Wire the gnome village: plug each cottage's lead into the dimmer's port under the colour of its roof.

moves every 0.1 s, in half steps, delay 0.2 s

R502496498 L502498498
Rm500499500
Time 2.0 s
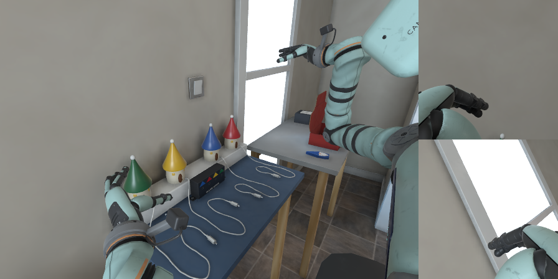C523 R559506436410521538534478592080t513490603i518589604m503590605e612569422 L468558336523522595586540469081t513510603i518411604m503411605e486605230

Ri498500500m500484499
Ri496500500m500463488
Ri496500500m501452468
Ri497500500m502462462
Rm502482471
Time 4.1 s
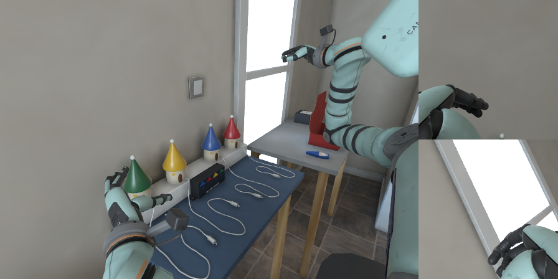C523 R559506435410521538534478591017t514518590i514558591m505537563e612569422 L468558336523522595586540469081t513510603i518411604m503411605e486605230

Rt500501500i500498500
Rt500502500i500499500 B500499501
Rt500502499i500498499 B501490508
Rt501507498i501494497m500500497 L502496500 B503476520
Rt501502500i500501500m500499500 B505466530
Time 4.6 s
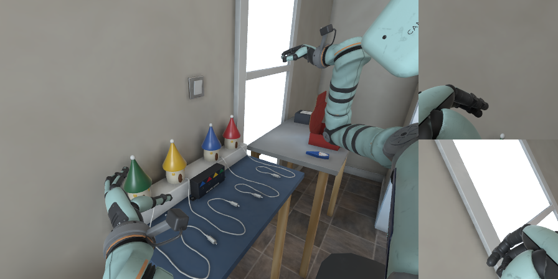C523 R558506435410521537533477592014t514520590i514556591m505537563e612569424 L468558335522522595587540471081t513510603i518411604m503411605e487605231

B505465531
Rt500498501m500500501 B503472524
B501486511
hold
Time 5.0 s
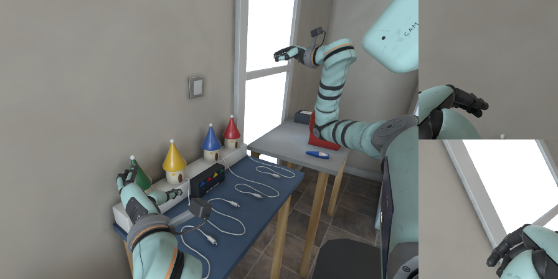C523 R555507448407521529525479594011t515522590i514557591m505536562e608569438 L473558340514523596589540477081t513510603i518411604m503411605e500605235

hold
hold
hold
hold
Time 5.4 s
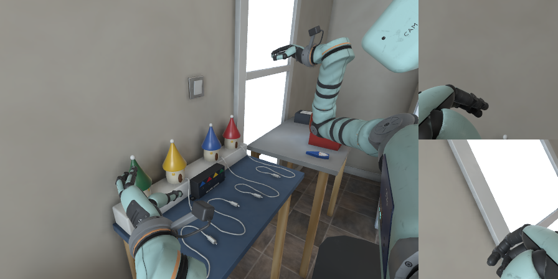C523 R553506444407521529525477594013t514522590i514557591m505537562e608569438 L472558337514522597589540478081t513510603i518411604m503411605e501604234

hold
hold
R500494492
hold
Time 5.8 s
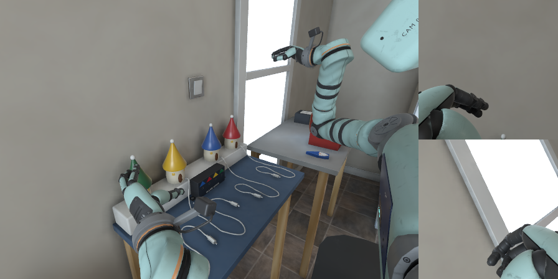C523 R554507447407521529525478594013t514522590i514557591m505537562e608569438 L473558339514522596589540478081t513510603i518411604m503411605e501605235

hold
R498498498500498500500
R489498496502496498500
R474500494503492495500e498496500
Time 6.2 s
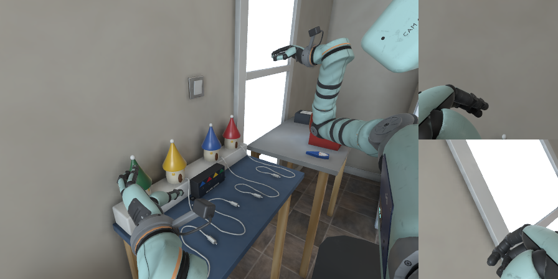C523 R553506446406521529524478595013t514522590i514557591m505537562e607569438 L473558338514522597589540478081t513510603i518411604m503411605e501605235

R459500491505488493500e502492502
R444502488506484488500e498490502
R431506485509480488500e496488501
R422512483511476487500e500490502
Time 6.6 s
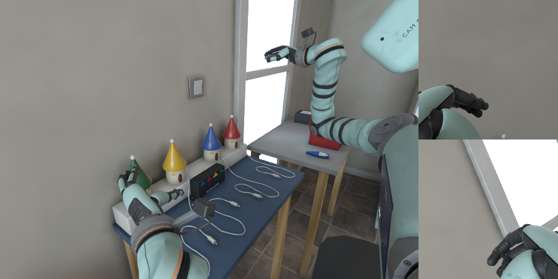C523 R544507444406526521514474595013t514522590i514557591m505537562e607567439 L473558338514522597589540478081t513510603i518411604m503411605e501605235

R414516483515474484500e498486502
R406522482519472483500e497484503
R400530484523472484500e498484502
R400540486527470484500e500484502
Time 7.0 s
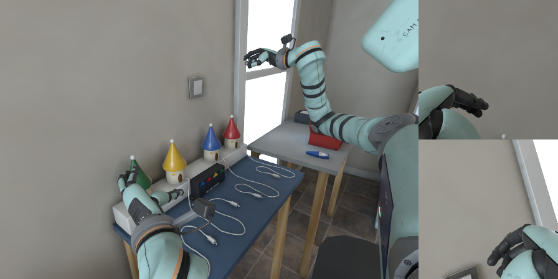C523 R524512440407536507493463593013t514522590i514557591m505537562e607563440 L473558338514522597589540478081t513510603i518411604m503411605e501605235

R404552491533470484500e507482503
R409564496538468485500e507482503
R416576503542468484500e507482503
R428588508545468484500e507480503
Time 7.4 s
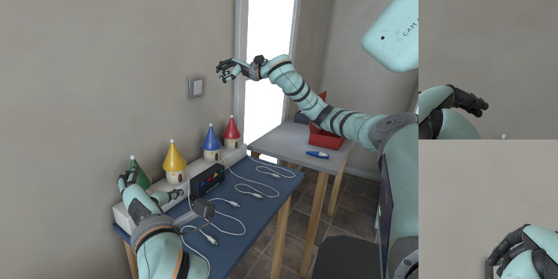C523 R502524438412547498468444577013t514522590i514557591m505537562e607559440 L473558338514522597589540478081t513510603i518411604m503411605e501605235

R442604517550468485500e509482502
R455624527548468487500e504492501
R461650527539468489500e489512498
R463660506527464492500e472528496
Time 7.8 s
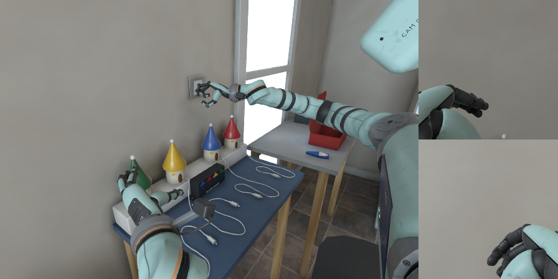C523 R488548442419559497446427543013t514522590i514557591m505537562e608555441 L473558338514522597589540478081t513510603i518411604m503411605e501605235

R465642463521450491500
R476608421518436488500e451518493
R494578403517430486500e453502492
R515570402517428478500e453494492
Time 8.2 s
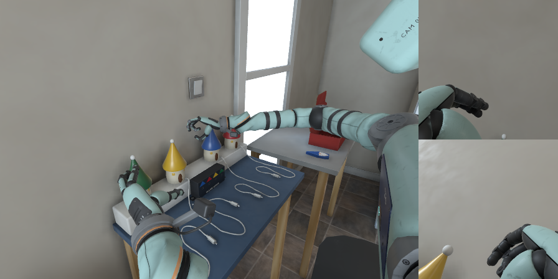C523 R481577437425564483434426512013t514522590i514557591m505537562e603560440 L473558339514522596589540478081t513510603i518411604m503411605e501605235

R532570417516430472500e453490490
R547576434514436464500e453490490
R556572450513442458500e457490489
R564566467512450452500e457490489
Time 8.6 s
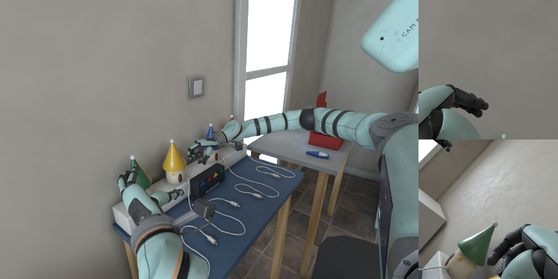C523 R488597416459581458428443461013t514522590i514557591m505537562e592559438 L473558338514522597589540478081t513510603i518411604m503411605e501605235

R566552483512458452500e460488488
R564542494512464454500e462490488
R560532501511470457500e464492488
R553522506509478459500e469492489
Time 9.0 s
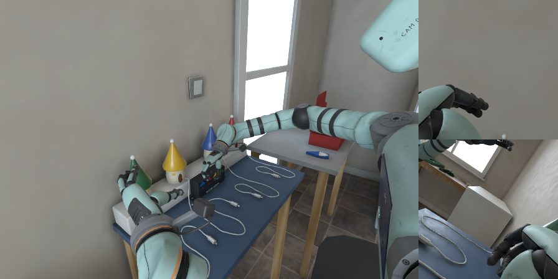C523 R503610412503591459431472433013t514522590i514557591m505537562e585557436 L473558338514522597589540478081t513510603i518411604m503411605e501605235

R543512507509484465500e473492490
R534506507508488472500e477494491
R526502504506492480500e482496494
R517498504505494487500e487500495
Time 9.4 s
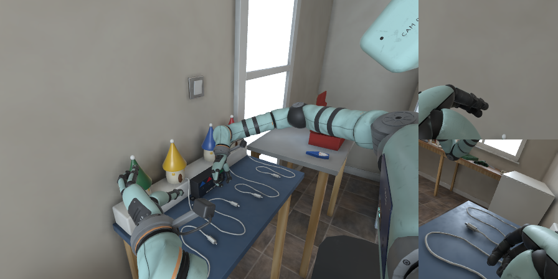C523 R514615414531589467436495424013t514522590i514557591m505537562e581555434 L472558338514522597589540478081t513510603i518411604m503411605e501605235

Re491502496
hold
hold
R504520491
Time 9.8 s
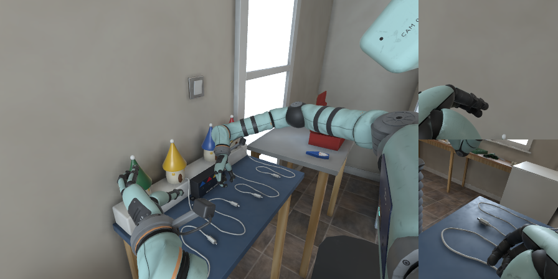C523 R516615415537588470438500422013t514522590i514557591m505537562e580555434 L472558338514522597589540478081t513510603i518411604m503411605e501605235

R505546485
R508556482
R514558480498500500500
R517548484
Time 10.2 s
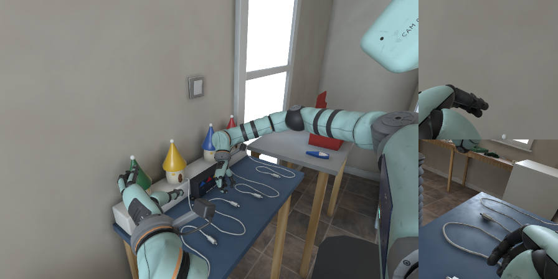C523 R517623412538588470438500422013t514522590i514557591m505537562e579560433 L472558338514522597589540478081t513510603i518411604m503411605e501605235

R515534486
R514524489
R512518491
hold
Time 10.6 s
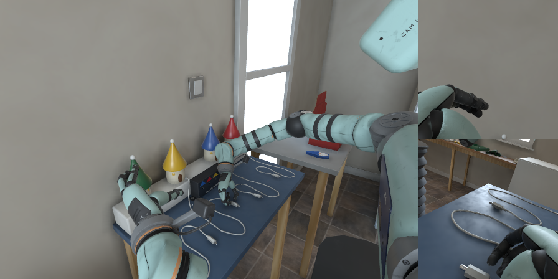C523 R520633409538587469438499422013t514522590i514557591m505537562e581565433 L473558338514522597589540478081t513510603i518411604m503411605e501605235

R503500497
hold
Rm500500501
hold
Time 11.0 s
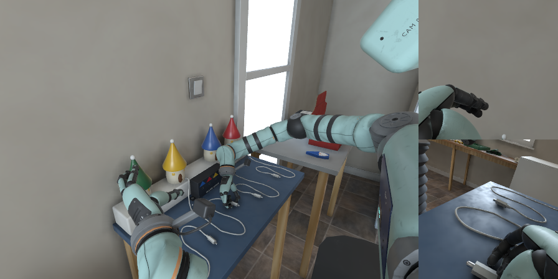C523 R520634409537588470438499422013t514522590i514557591m505537562e582566433 L473558338514522597589540478081t513510603i518411604m503411605e501605235

R502502500
R502504500t500500501
R504504499
Rt499500501
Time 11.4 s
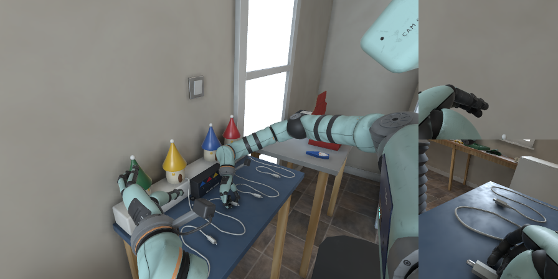C523 R520634409537588470438499422013t515521590i514557591m505537562e581566433 L473558338514522597589540478081t513510603i518411604m503411605e501605235

hold
hold
R504502499
R504500499i499500501
Rt498500501
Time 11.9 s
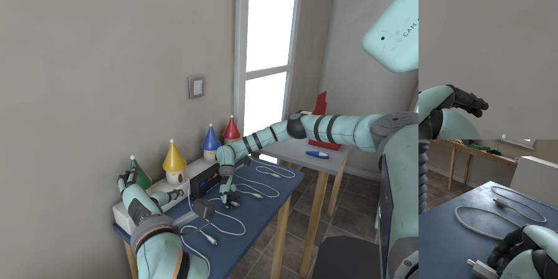C523 R520634409537588470438500422012t515522590i514557591m505537562e581566433 L473558338514522597589540478081t513510603i518411604m503411605e501605235

hold
hold
hold
Rm499500501
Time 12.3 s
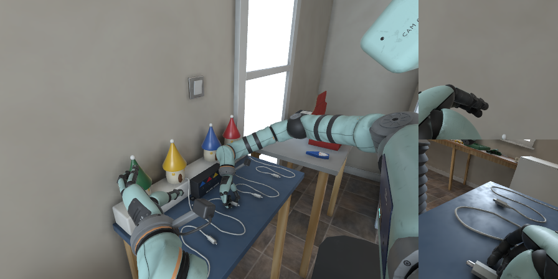C523 R520634409537588470438499422012t514522591i514557592m505537562e581566433 L473558338514522597589540478081t513510603i518411604m503411605e501605235

Ri500499501
Rt500505500i501495500
Rm501500500
Ri500494500
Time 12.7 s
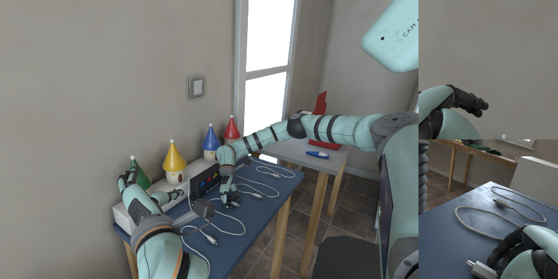C523 R520634409537588470438499422012t514522591i514557592m505536563e581566433 L473558338514522597589540478081t513510603i518411604m503411605e501605235

Ri500495500
Ri501495500
Ri501495500
Rt499502500
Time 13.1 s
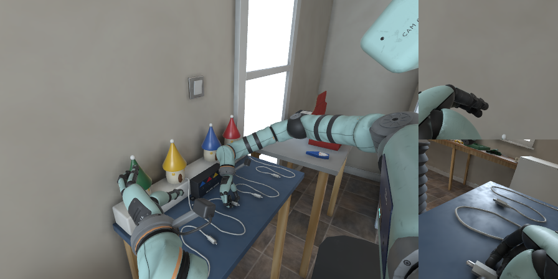C523 R520634409537588470438499422005t515526590i515550592m506536563e582566433 L473558338514522597589540478081t513510603i518411604m503411605e501605235

Rt500500499i500499499m499500499
Rt500503498i500497497m500500498
Rt500505497i500495496m500500497
R502490498500496500500i501496497
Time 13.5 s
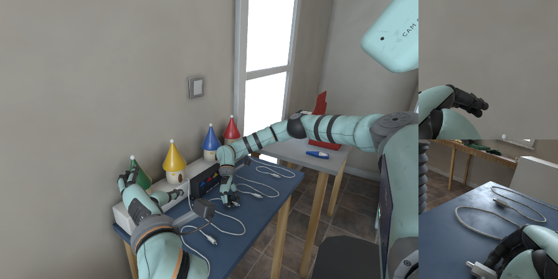C523 R520634409537588470438499422003t515526590i516548592m505537562e582566433 L473558338514522597589540478081t513510603i518411604m503411605e501605235

R502476498500490500500i501495498m500500497
R502464498500474500500t501504500i501496499
R503458495500454500500t500502501i500497500m500500497
R505452495500436500500t500502500i500497499
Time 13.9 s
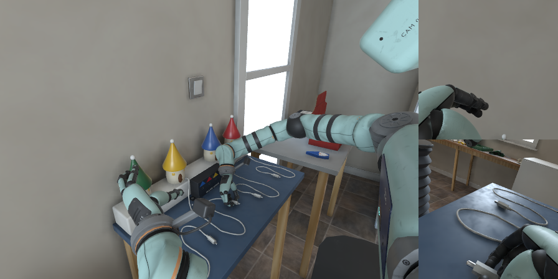C523 R520631409539588472443499418002t515528589i516547591m506537559e579563432 L473558338514522597589540478081t513510603i518411604m503411605e501605235

R508450492502424500500t500503499i500496498m500500497
R514450491502416500500t501504498i501495497
R521450493500414498500t501505498m500500498
R523454495500414498500i501494497m500500498
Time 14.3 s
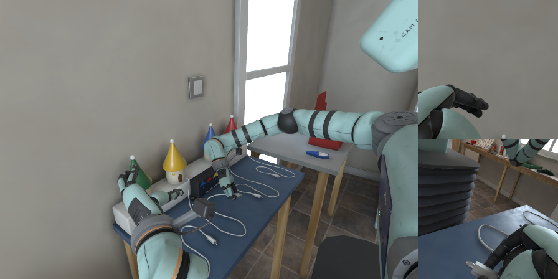C523 R522621409547588495490500401002t515527590i515547592m506537556e566555425 L472558338514522597589540478081t513510603i518411604m503411605e501605235

R523460495502414498500t500506498m500501498
R522468497502414498500i501494497
R521478501502414500500
R516492507500414500500
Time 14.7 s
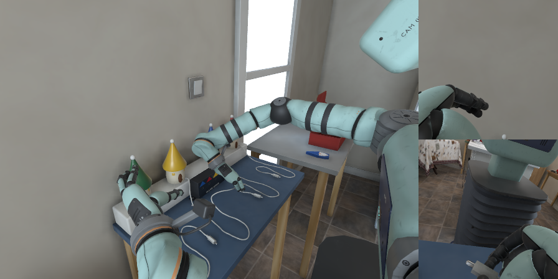C523 R526613409541588525553500415002t515528590i515547592m506537553e558543419 L472558338514522597589540478081t513510603i518411604m503411605e501605235

R507504515500414498500
R499514525502414498500
R493520532502412500500
R486526538500412500500
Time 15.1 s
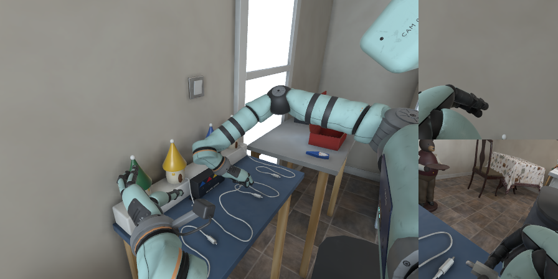C523 R527613412517588545593500464002t515528590i515547592m506538553e555535414 L472558338514522597589540478081t513510603i518411604m503411605e501605235

R481530543500414500500
R477528542500416502500
R472526541500416502500
R472522537500424500500
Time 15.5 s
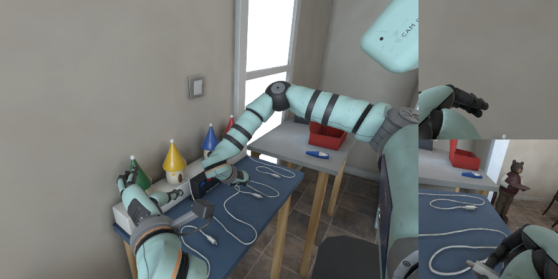C523 R522619421487588546596499529002t515528590i515547592m506538553e555533413 L472558338514522597589540478081t513510603i518411604m503411605e501605235

R472518531500436500500
R480510521500456502500
R494502510500480502500
R500498502t501505498
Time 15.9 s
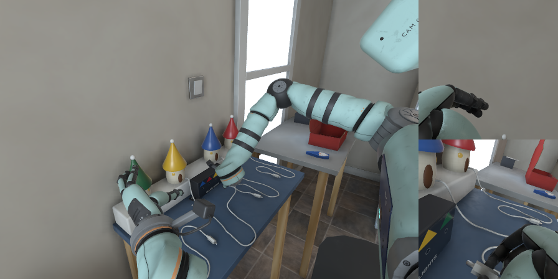C523 R515624428466588533569499573002t515528590i515547592m506538553e557532415 L472558338514522597589540478081t513510603i518411604m503411605e501605235

Rt501503499i501496498
Rt500502500m500500501
Ri501497499m500500502
R502498502
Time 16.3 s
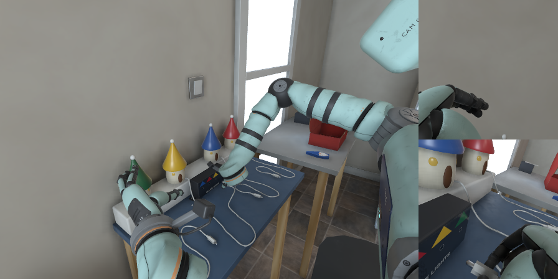C523 R514625428464588532565500576002t515528590i515547592m506538553e558532416 L472558338514522597589540478081t513510603i518411604m503411605e501605235

R503498503m500499502
hold
hold
R500498502
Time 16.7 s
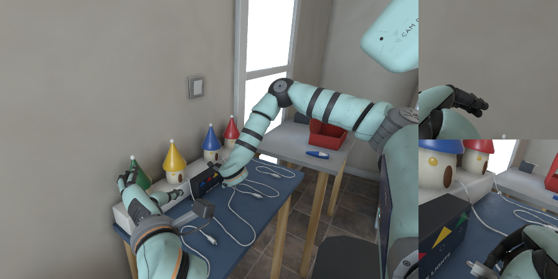C523 R514625429463588532565500576002t515527591i516547592m506537555e558532416 L472558338514522597589540478081t513510603i518411604m503411605e501605235

R496498509498500498500
R489498517495502495500
R484500522492504492500
R481500523492502492500t501503499i500496498
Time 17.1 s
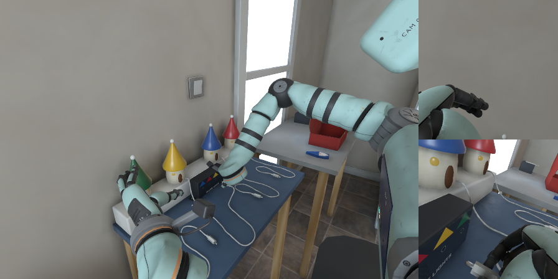C523 R513625430465588530565500576002t515527591i516547592m506537556e558532416 L472558338514522597589540478081t513510603i518411604m503411605e501605235

R484498518495502495500
R491496512t501504498
R494496508t500503499m500501499
R495496505
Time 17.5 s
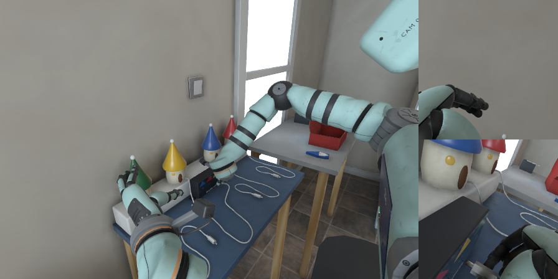C523 R509626435470592527567500574002t515527591i515547592m506537556e557534416 L472558338514522597589540478081t513510603i518411604m503411605e501605235

Rm500501500
R500498502m500500501
R500498502t501504499
Ri501495497m500500499
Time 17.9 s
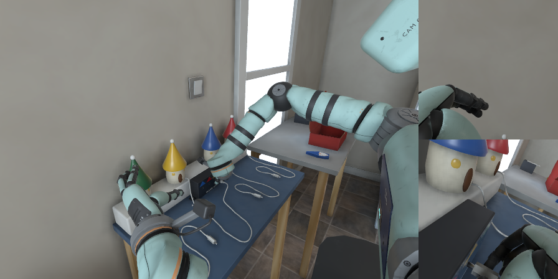C523 R508625435470592527567500575002t515527590i515547592m506538555e557535416 L473558338514522597589540478081t513510603i518411604m503411605e501605235

Rt501507497i501493496
Rt502514493i503487491
R500498502t504521487i505481485
R497498503t504523485i506479482
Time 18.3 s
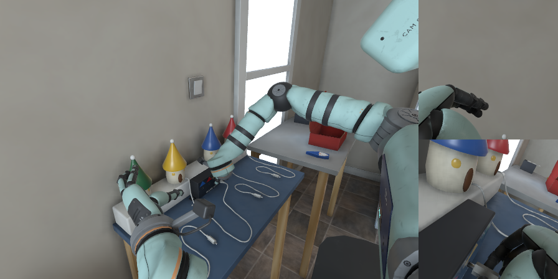C523 R508625435470591527567500575002t515528590i515547592m506538555e557535416 L472558338514522597589540478081t513510603i518411604m503411605e501605235

R493498504i505479483m500500499
R491496504
R489496507
R488496509t504522486m500500499
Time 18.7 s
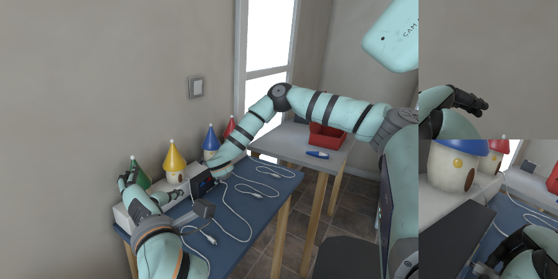C523 R508626436470592527567500574000t515529590i516546591m506538554e556535416 L473558338514522597589540478081t513510603i518411604m503411605e501605235

R488496509
hold
hold
R498496500
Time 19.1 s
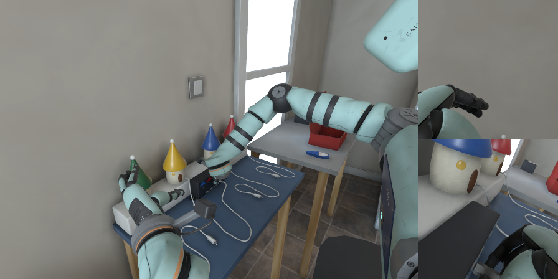C523 R506626437470592527567500574000t514529590i516547591m506538553e556536415 L473558338514522597589540478081t513510603i518411604m503411605e501605235

R504496499
hold
R502496500
hold
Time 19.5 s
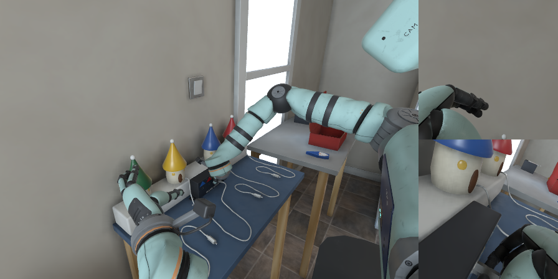C523 R507626437470591527567500575000t515529590i516546591m506538553e556536416 L472558338514522597589540478081t513510603i518411604m503411605e501605235

hold
R504496499t502512494i503488493
R505496497t500501500i500499500
R509496496t500499500i500501500
R513496493t500499500
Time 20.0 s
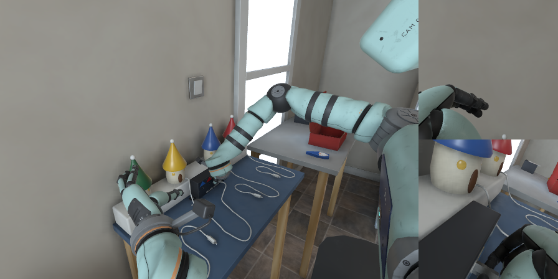C523 R507626436470591527567500575000t516529590i516546591m506538553e556536416 L472558338514522597589540478081t513510603i518411604m503411605e501605235

R516496488i500500499
R517494486
R519488485t499501499
R521484485
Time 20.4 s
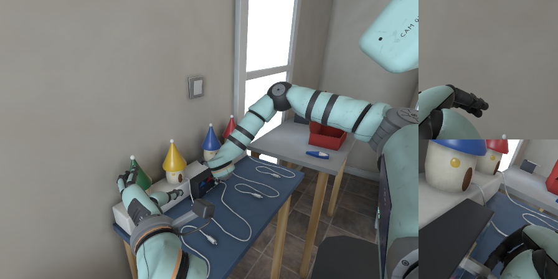C523 R509625434470591527567500575003t516527591i515548592m506538553e557534416 L472558338514522597589540478081t513510603i518411604m503411605e501605235

R519480485t499501500i500501500m500499503
R517478486t500501500i500502500m500499506
R512486491t500501500m500499507
Rt500501500
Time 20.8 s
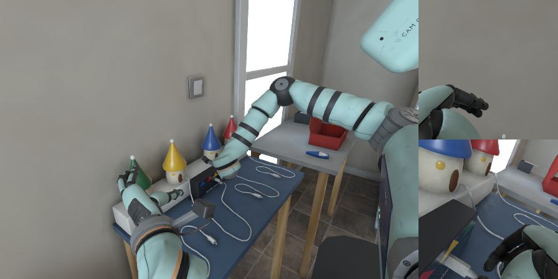C523 R513621431470591527567500575002t515528590i515549591m506537555e559529417 L472558338514522597589540478081t513510603i518411604m503411605e501605235

Rm500500504
R502496500
R505494497500504500500t499497500i499503500
R515482486500524500500t499493501i499507500
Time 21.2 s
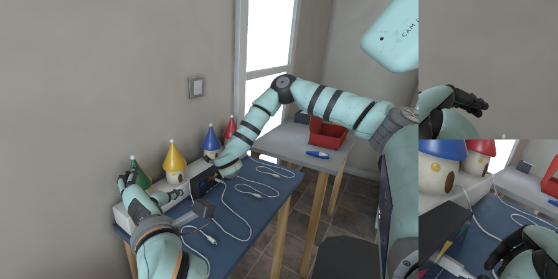C523 R514621431470591527567500575002t515529590i515550591m506536561e559529417 L472558338514522597589540478081t513510603i518411604m503411605e501605235

R527470475500548500500i499507500
R536466467500566502500t500495500
R541468466502578500500
R546468467502584500500
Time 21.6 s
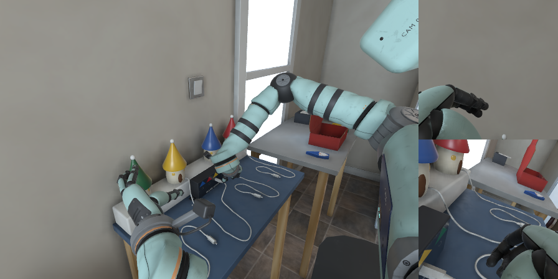C523 R519616426479591535587501549011t514523591i514557591m506536562e558527415 L472558338514522597589540478081t513510603i518411604m503411605e501605235

R549470470502584500500
R546474477502584500500
R542478484502586500500
R533484492502586498500
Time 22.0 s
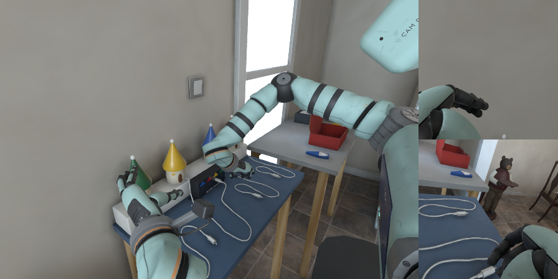C523 R530610420505590543599500488012t514522590i514557591m506536562e560528417 L472558338514522597589540478081t513510603i518411604m503411605e501605235

R524490499500586498500
R515498505500584498500
R509504510502584498500
R509508512502584498500
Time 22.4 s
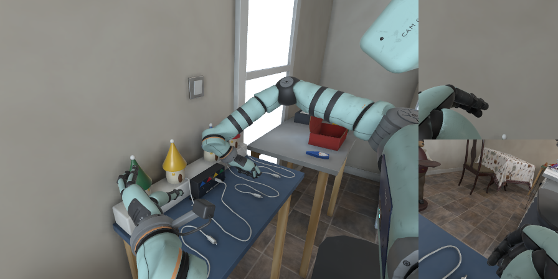C523 R535608419531590532572500430012t514522590i514557591m506536562e565533423 L472558338514522597589540478081t513510603i518411604m503411605e501605235

R509514514500584498500
R509520514500584498500
R509526512500582500500
R509530512500582500500
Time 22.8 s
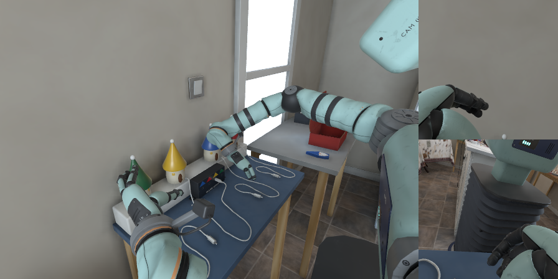C523 R537612421546589506515499401012t514522590i514557591m506536562e575542431 L472558338514522597589540478081t513510603i518411604m503411605e501605235

R509534512500580498500
R509534510500570500500
R508530508500558500500
R505516503500534500500
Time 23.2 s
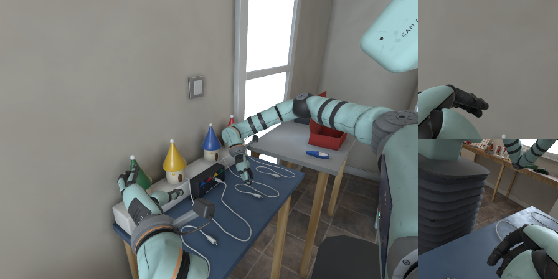C523 R538619423543588480457500409012t514522590i514557591m506536562e590549437 L473558338514522597589540478081t513510603i518411604m503411605e501605235

R502504500500512502500
hold
hold
hold
